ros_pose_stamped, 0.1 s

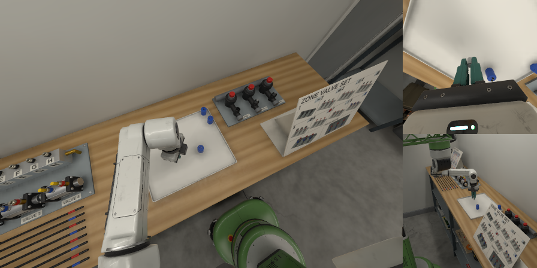R 654 192 89, 0 0 -100, 75 -67 0, 11. Base. Head -28 68. Camera 492 168 630, 33 -18 -93, -47 -88 0
pose: {position: {x: 0.6538, y: 0.1917, z: 0.0888}, orientation: {x: -0.913, y: -0.408, z: -0.002, w: 0.001}}
gripper: {position: 0.0107}
base: {forward: 0.0000, left: 0.0000, turn_left: 0.000}
head: {pan: -0.490, tilt: 1.187}

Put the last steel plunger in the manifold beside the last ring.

pose: {position: {x: 0.6540, y: 0.1919, z: 0.1054}, orientation: {x: -0.913, y: -0.408, z: 0.000, w: 0.002}}
gripper: {position: 0.0000}
head: {pan: -0.490, tilt: 1.185}
